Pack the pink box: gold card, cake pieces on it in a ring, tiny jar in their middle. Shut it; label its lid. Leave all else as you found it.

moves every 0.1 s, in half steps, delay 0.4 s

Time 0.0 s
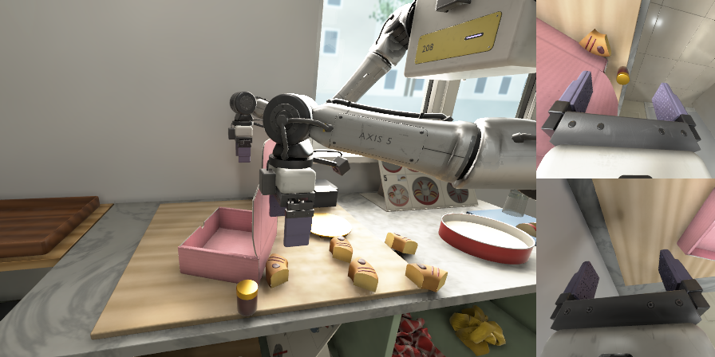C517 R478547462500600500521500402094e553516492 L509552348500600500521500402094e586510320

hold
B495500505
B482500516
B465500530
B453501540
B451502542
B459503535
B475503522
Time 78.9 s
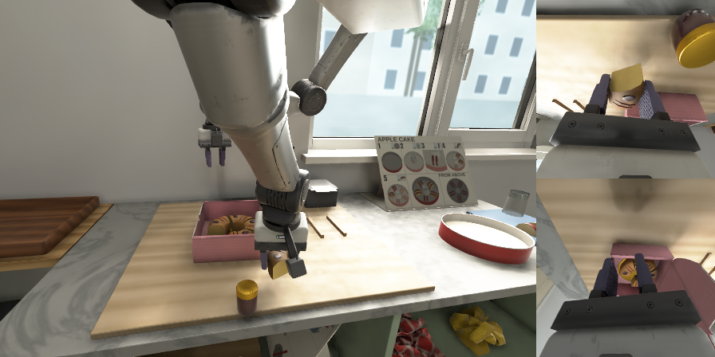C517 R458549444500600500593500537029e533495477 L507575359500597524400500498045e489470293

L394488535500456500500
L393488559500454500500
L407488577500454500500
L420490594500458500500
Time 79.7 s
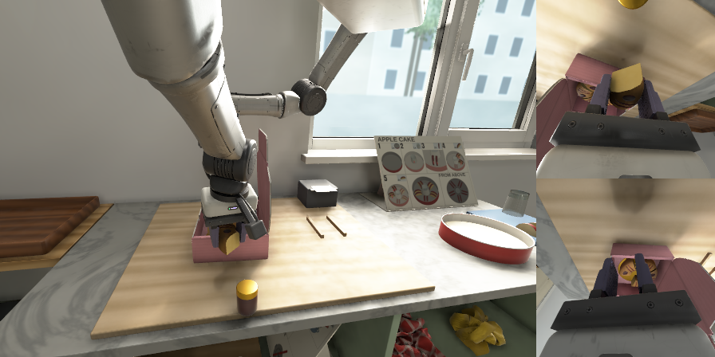C517 R458549444500600500593500537029e533494477 L476566369489597521411500454043e481471298

L482496561500484500500
L492498531500492500500
hold
hold
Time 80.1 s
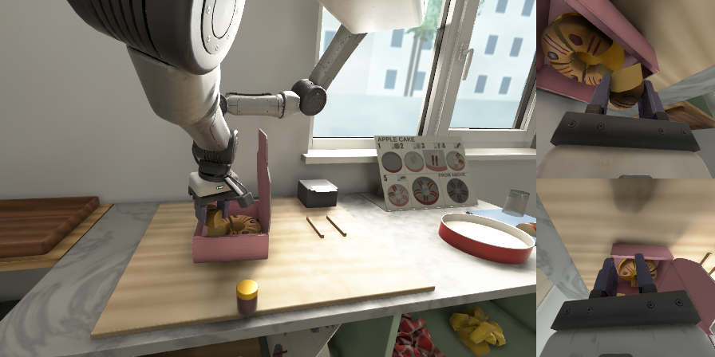C517 R458549444500600500593500537029e533494477 L466565391484597518425500434043e481484311

hold
hold
L512516497
L525534494
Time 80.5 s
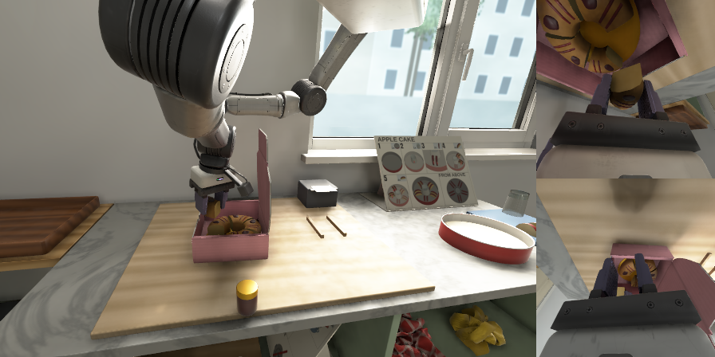C517 R458549444500600500593500537029e533494477 L464565397484597517428500430043e481486315

L529548493
L521550496
L509550499501498502500
L503550501
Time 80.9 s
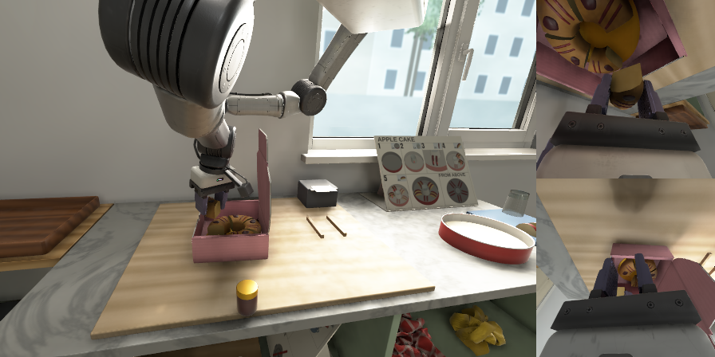C517 R458549444500600500593500537029e533494477 L466567396483597517428500430043e483487315

L500546500
L500540500
L500530500
L500522500500500500512
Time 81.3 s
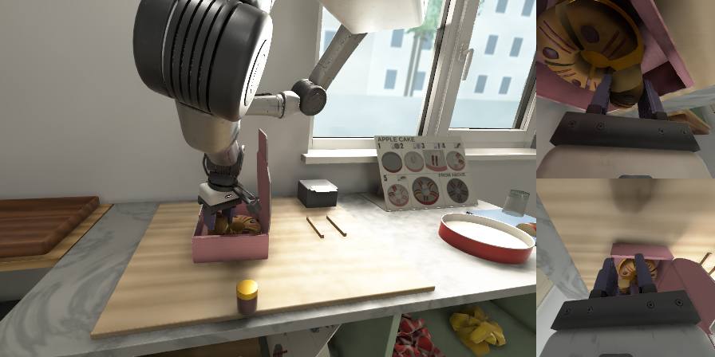C517 R458549444500600500593500537029e533494477 L469577395483597518429500430043e487491319

L500512500
hold
L500506500498500501500
L500504500
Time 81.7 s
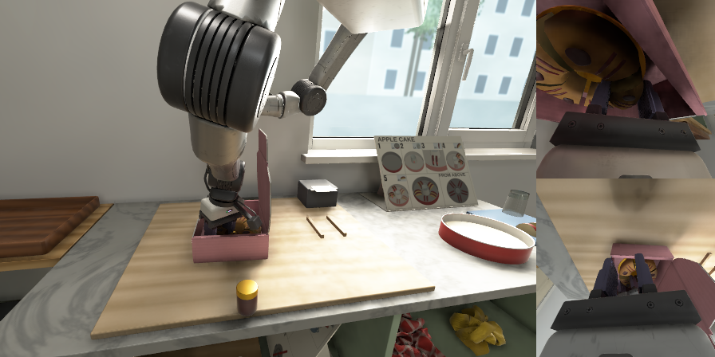C517 R458549444500600500593500537029e533494477 L469585396483597518429500430043e488493322

hold
hold
hold
hold
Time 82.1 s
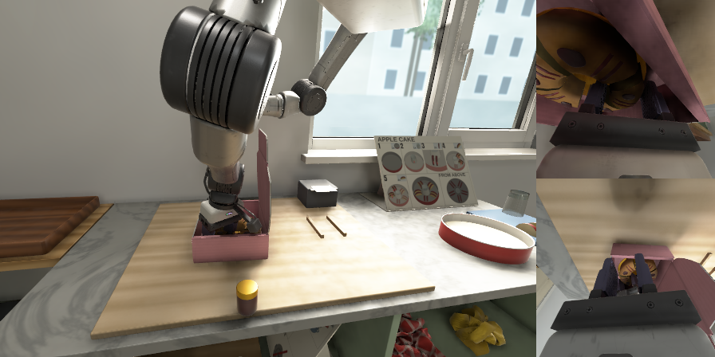C517 R458549444500600500593500537029e533495477 L469586396483597517429500430054e488494322

L500474500
L500446500
L499426498e480474465
L501424497500502500500
L501432490497506499500
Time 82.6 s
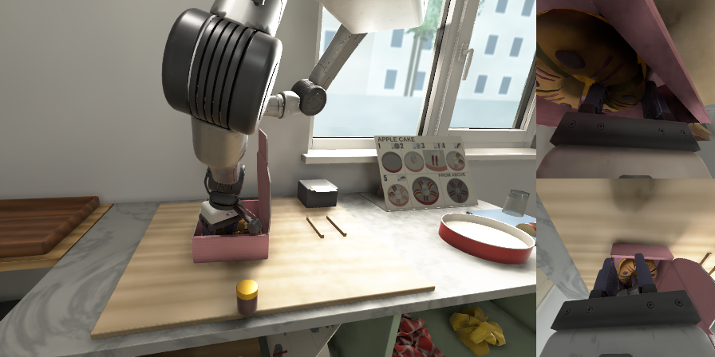C517 R458549444500600500593500537029e533495477 L469584396483597517429500430055e488493321

L503450475494514499500
L504470447490528499500
L508484419486544497500
L516490392481556493500
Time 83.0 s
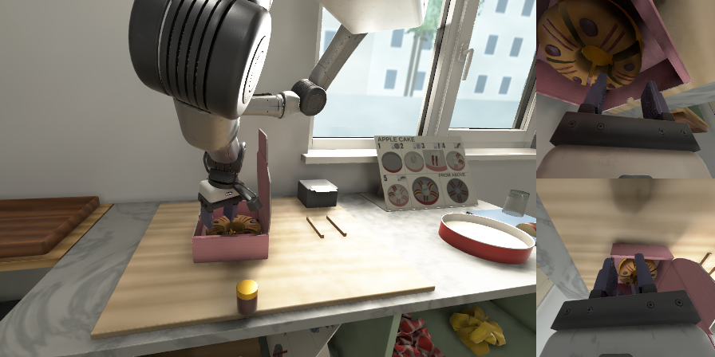C517 R458549444500600500593500537029e533495477 L469569395483597517428499431055e484488314

L527490378478562488500
L543488375477564486500
L556488381480568487500
L571490393487570491500
